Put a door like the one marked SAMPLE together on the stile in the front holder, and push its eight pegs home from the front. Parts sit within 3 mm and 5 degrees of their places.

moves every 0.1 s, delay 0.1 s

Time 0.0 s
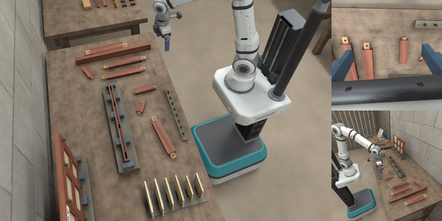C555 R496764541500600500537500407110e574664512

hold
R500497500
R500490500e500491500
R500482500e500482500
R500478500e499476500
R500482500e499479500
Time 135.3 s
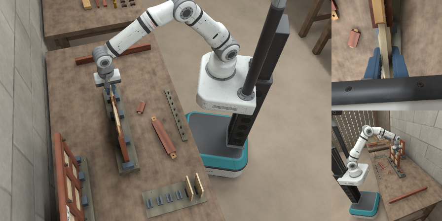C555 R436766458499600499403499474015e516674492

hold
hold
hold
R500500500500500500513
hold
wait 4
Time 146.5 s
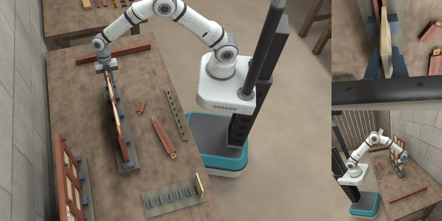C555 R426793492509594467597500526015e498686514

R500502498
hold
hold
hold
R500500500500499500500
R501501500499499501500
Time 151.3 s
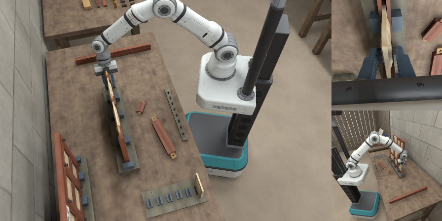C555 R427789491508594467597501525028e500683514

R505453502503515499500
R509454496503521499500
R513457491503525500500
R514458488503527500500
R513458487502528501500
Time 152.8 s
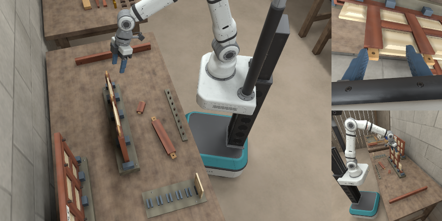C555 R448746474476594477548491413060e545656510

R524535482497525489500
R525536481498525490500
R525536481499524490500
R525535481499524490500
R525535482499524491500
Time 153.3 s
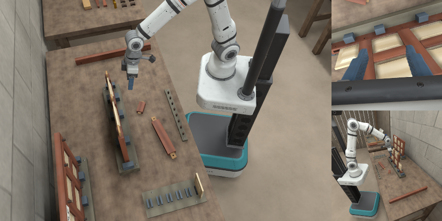C555 R460764465485597482505483402060e542657504

R525535481500524492500
R525535481500524492500
R524535482501524492500
R524535482501524493500
R525535482502524494500
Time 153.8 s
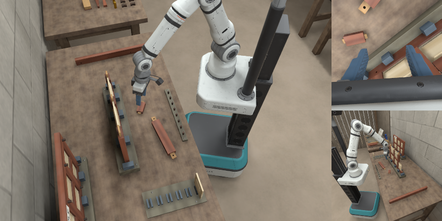C555 R472782456492599488462486408060e536661496

R525534481502523494500
R524534482502523495500
R524535482502523496500
R524535482502523496500
R524534481503523496500
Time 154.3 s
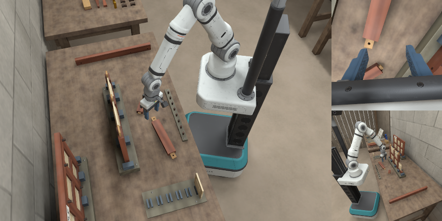C555 R485800446497600495428494431060e531667483

R523534482503522497500
R521532483502520498500
R518527487502516499500
R512519491501511499500
R506512495500506500500
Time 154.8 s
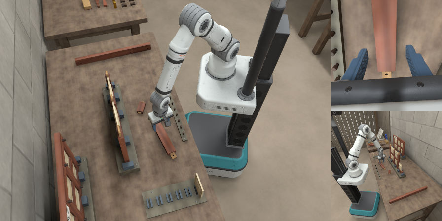C555 R494815439500600500410500456060e527675471

R502506498
hold
hold
hold
R500505500
R500512500
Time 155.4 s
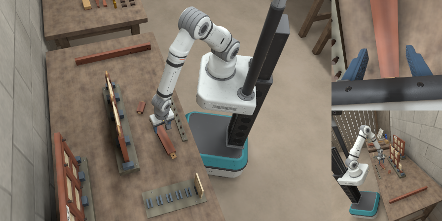C555 R495817438499600499409499458060e527677470

R500521500
R500525500500501500500
R500525500
R499521500
R499515500500500500500
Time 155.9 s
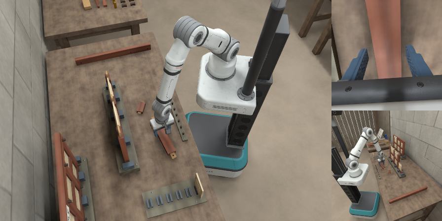C555 R494828438499600499409499459060e521684464

R500510500
hold
hold
hold
R500500500500500500474
hold
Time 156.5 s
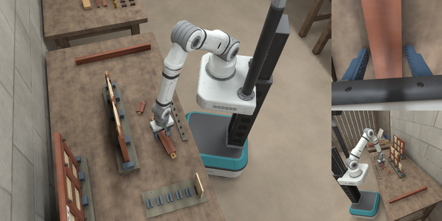C555 R494831438500600499409499459060e520686463

hold
hold
hold
hold
R500496500
R500490500
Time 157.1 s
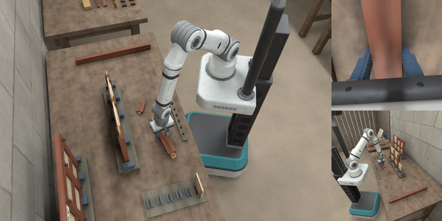C555 R494831438500600500409499459044e520686463

R500481500
R501472500
R501469500
R500474500
R499484500
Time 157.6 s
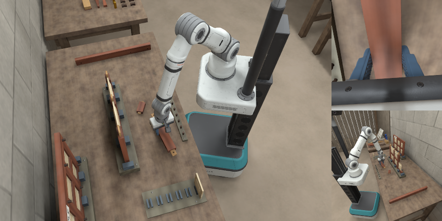C555 R495819438499600499409499459044e526678469

hold
hold
hold
R498498503499498501500
R494495507498496503500
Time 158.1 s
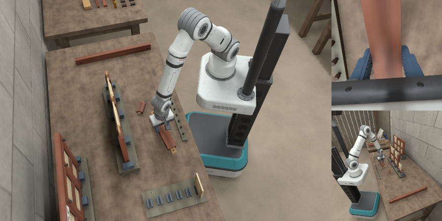C555 R494817438499600499409499458044e526677470

R488491513495493507500
R483488518494489510500
R477485523493486513500
R472482527492484516500
R467478533492482520500
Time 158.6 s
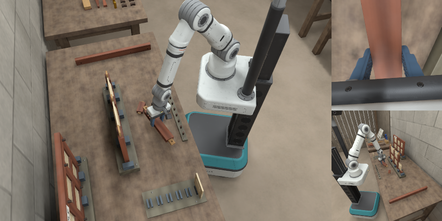C555 R484811448482597487422478442044e528670481

R463475538494481525500
R461473540497481527500
R460473542500482528500
R462474541502484528500
R463474540504486529500
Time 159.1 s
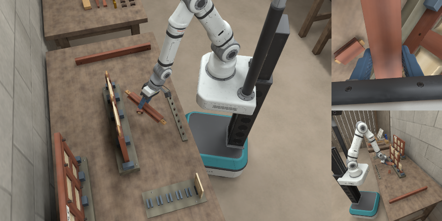C555 R466798467448580471462448424044e528664497

R464474539507488529500
R464474538509489529500
R465474538510491529500
R466474538511492529500
R468475537512494529500
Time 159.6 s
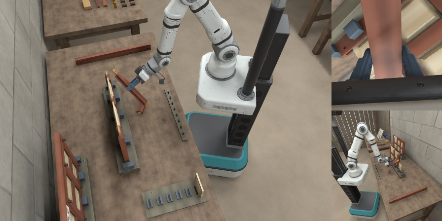C555 R448785487420551469504452412044e522666509

R469475536514495528500
R469475535515496528500
R470475535515498528500
R472478532514499527500
R473481527513500524500
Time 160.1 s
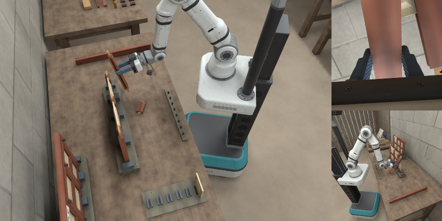C555 R433773505405516472525484405044e511673520

R473487517510501519500
R474494506507501513500
R478501496
R484504492501500502500
R492504492
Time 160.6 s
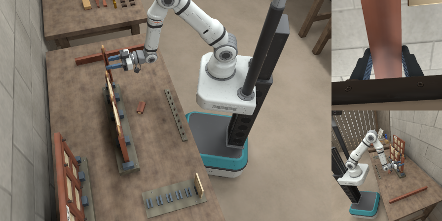C555 R421770507404500474526500404044e503681521

R497503495
hold
hold
hold
R501500499
R501500497
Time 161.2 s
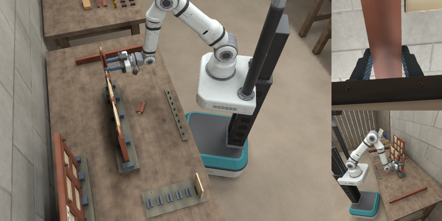C555 R420771506404500474526500404044e502682520

R501500496
R501500495
R502500495
R502500495
R502500495
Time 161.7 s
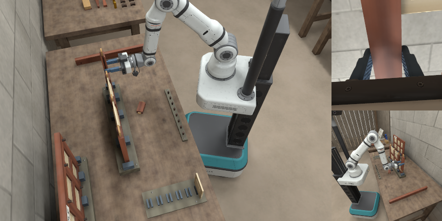C555 R421771504404500474526499404044e502682519

R502502496
R501503497
R501505499
R500505500501500501500
R500505500
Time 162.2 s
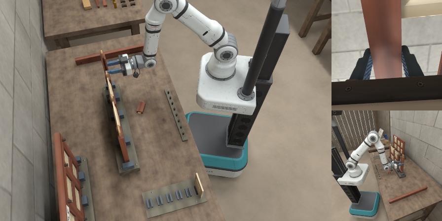C555 R421773503404500474526500404044e500684518

R500505500
R501505500
R501506500
R500505500
R500505500
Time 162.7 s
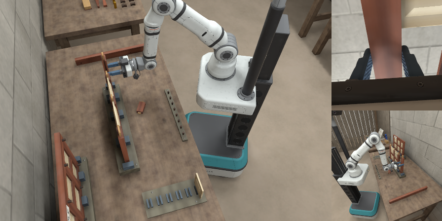C555 R421776503404500474526501404044e498686518

R500505500
R500506500
R500506500
R500505500
R500504500
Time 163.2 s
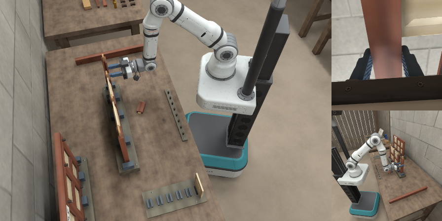C555 R421779502404500474526501404044e496689518

R500503500
R500499500
hold
hold
hold
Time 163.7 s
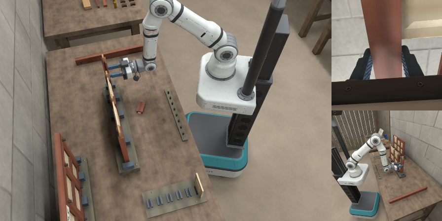C555 R421779503404500474526501404044e496689518

hold
R500500500
R501500500500500500512
hold
hold
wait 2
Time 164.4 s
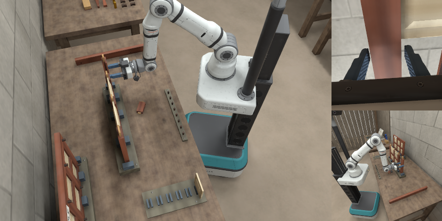C555 R421779503404500474526501404056e496689518

R504500501
R510500503
R518501504501500498500
R523503503504500496494
R525507500509499492500
R523511496514498489500
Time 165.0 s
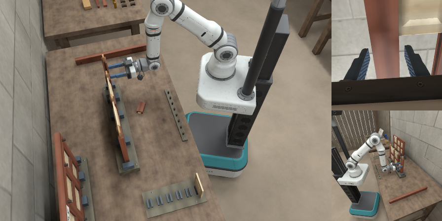C555 R429781504404504474527503404050e499685519

R520516492518497485500
R517518488520497483500
R516519487522495482500
R517519487522494482500
R517519487521492481500
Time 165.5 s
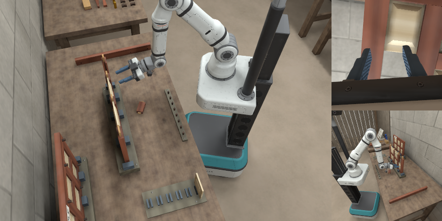C555 R438789499411538475536526411050e509675514

R517519486520491481500
R517518487520490482500
R518518488519489482500
R519518488518489481500
R519517488517488480500
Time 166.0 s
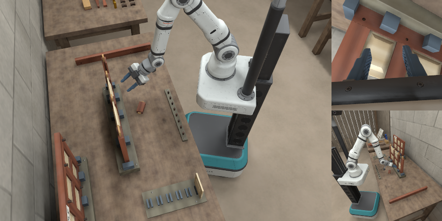C555 R447798492432571481560539430050e518669508

R519517488516487480500
R519517489515487480500
R520518488514486479500
R520517487513485477500
R520516488511485477500
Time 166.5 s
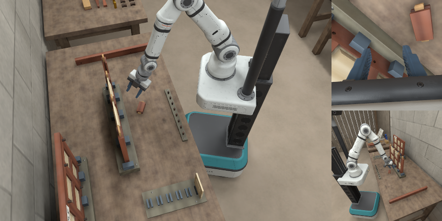C555 R457807486465593491586528457050e517670501

R520515488509487477500
R517514490506489481500
R512511493504491486500
R507508496502495492500
R503505498501498496500
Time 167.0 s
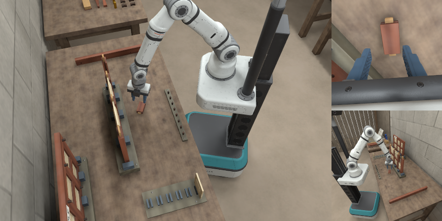C555 R465814481498600499597502478050e511676496

R501502500
hold
hold
hold
R500504500
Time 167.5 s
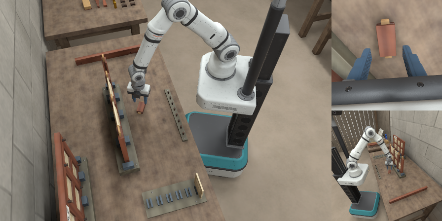C555 R465815481500600500598500478050e510677496

R500510500
R500516500
R500520499
R500521500
R500519500
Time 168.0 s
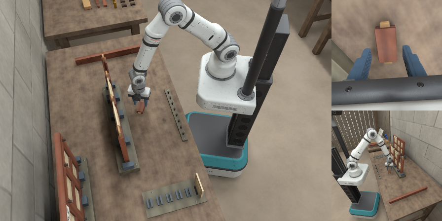C555 R465823481500600500598500478050e505682494

R500513500
R500508500
hold
hold
hold
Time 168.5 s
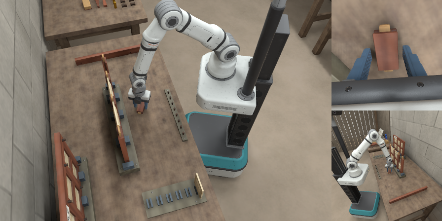C555 R465827481500600500598500478050e503685494

R501500500500500500476
hold
hold
R500499500
hold
hold
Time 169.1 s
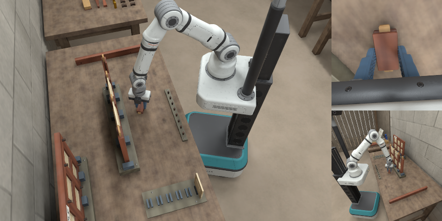C555 R465827481500600500598500478035e503684494

R500497500
R500491500
R500481500
R500471500
R500469500
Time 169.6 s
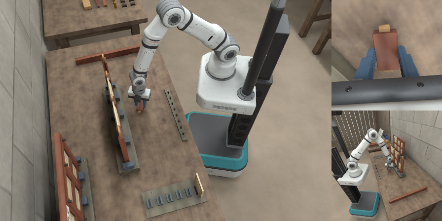C555 R465820481499600500598500478035e507680495

R500475500
R500486500
R500494500
hold
hold
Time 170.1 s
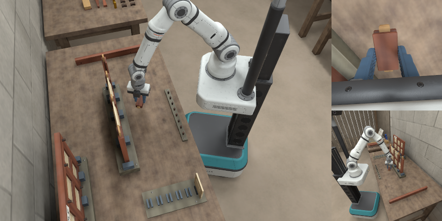C555 R465813481500600500598500478035e512676496

hold
R498497500500499502500
R496493501499498505500
R493485502497497511500
R490480503496496516500
R486473504495494520500
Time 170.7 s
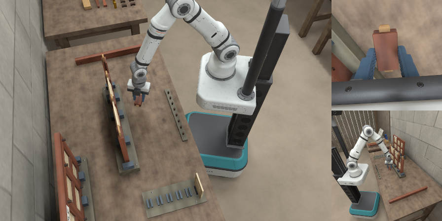C555 R462808482486599496597513482035e517671499

R484468505495493523500
R482463506495493527500
R481460506495493529500
R480458506497493530500
R480458507498493529500
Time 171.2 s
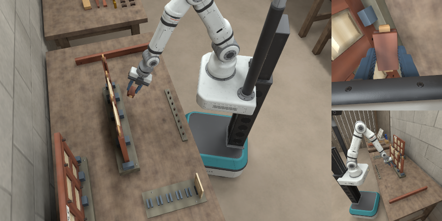C555 R453790484445582485584554491035e531662505

R481458508499494529500
R482458508499495529500
R483457507499495529500
R483457507500496528500
R484457507500496528500
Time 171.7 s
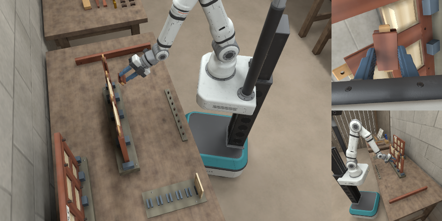C555 R444768488414546477548588497035e536659510

R484457507501497528500
R484459507501498528500
R483463506501499526500
R480473503501499520500
R477483499500499514500
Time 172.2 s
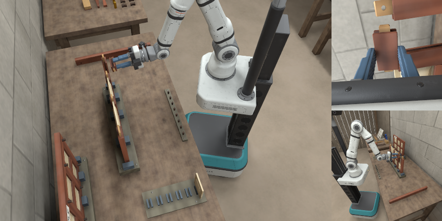C555 R436749491404506474506600500035e531661511

R478494496500500507500
R482503496500500503500
R489508497
R495509499
R498507500
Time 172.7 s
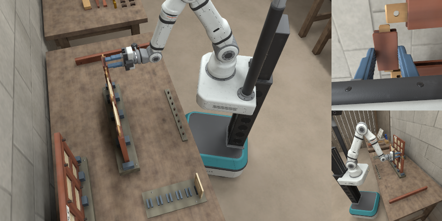C555 R428750490403500474500600500035e523665510

R500505500
hold
hold
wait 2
R500501500
R500503500
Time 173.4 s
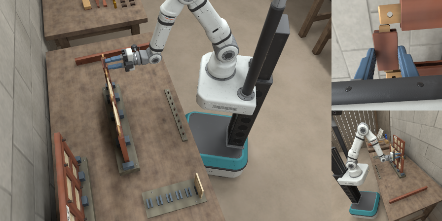C555 R428751490403500474500600500035e521666510

R500505500
R500505500
R500506500
R500506500
R500506500
